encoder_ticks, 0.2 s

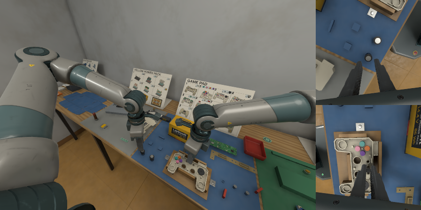R joints 105 17 -106 123 -84 73 -148, 441 -8 58, 0 0 -100, 95 -33 0, 11. L joints 121 49 -123 140 96 -69 20, 408 236 80, 0 0 -100, -90 -44 0, 31. Torso joints 603. Base. Camera 137 34 545, 77 31 -56, 38 -93 0
3238,2238,847,3444,1087,2877,368,11,3424,2609,644,3642,3139,1258,2275,31,603,0,0,2048

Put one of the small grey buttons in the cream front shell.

3236,2238,845,3444,1086,2876,368,9,3424,2609,644,3642,3139,1258,2275,31,603,0,0,2048
